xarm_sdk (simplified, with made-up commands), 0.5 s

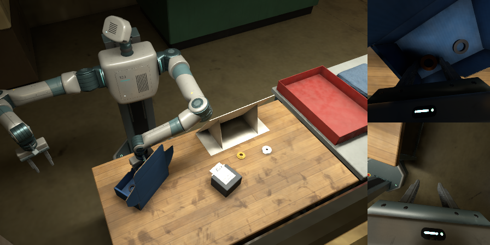R 397 -550 176, 0 0 -100, 28 -96 0, 61. L 510 -79 17, 0 0 -100, 28 -96 0, 71. Base. Camera 1381 -135 1348, -64 21 -74, 34 94 -3
right.set_servo_cartesian([397.3, -550.4, 175.5, 179.9, 0.1, 16.1])
right.set_gripper_position(405)
left.set_servo_cartesian([510.4, -79.3, 17.2, 179.9, 0.0, 16.0])
left.set_gripper_position(470)
base.move(0.0, 0.0, 0.0)

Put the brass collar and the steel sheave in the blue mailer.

left.set_servo_cartesian([510.5, -79.0, 88.0, 179.9, 0.0, 16.0])
base.move(0.0, -0.1, 0.0)
